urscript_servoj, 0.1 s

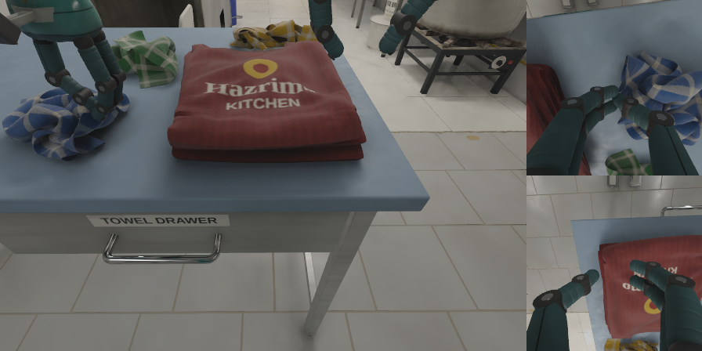R joints 81 43 -61 93 83 -97 -26, 473 -100 962, 1 0 -100, -2 100 0, 40, tips 0 -29 145, 12 28 146, -12 28 147. L joints 75 53 -73 84 84 -80 -53, 513 227 863, 0 1 -100, 15 99 0, 0, tips 0 7 145, 12 -3 146, -12 -3 146. Torso joints 487. Base. Head 0 45. Camera 190 0 1047, 71 0 -70, 0 -100 0
servoj([1.4124, 0.7418, -1.0563, 1.6280, 1.4548, -1.6963, -0.4483]) # right
rq_move(175) # right
set_thumb([0.000, -0.029, 0.145]) # right
set_index([0.012, 0.028, 0.146]) # right
set_middle([-0.012, 0.028, 0.147]) # right
servoj([1.3173, 0.9291, -1.2708, 1.4627, 1.4739, -1.4030, -0.9210]) # left
rq_move(255) # left
set_thumb([0.000, 0.007, 0.145]) # left
set_index([0.012, -0.003, 0.146]) # left
set_middle([-0.012, -0.003, 0.146]) # left
set_torso([0.487])
set_base([0.000, 0.000, 0.0000])
set_head([-0.0016, 0.7800])

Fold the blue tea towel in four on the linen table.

servoj([1.3378, 0.9504, -1.2543, 1.4688, 1.4953, -1.4337, -0.9331]) # left
set_thumb([0.000, -0.017, 0.131]) # left
set_index([0.012, 0.016, 0.136]) # left
set_middle([-0.012, 0.016, 0.136]) # left
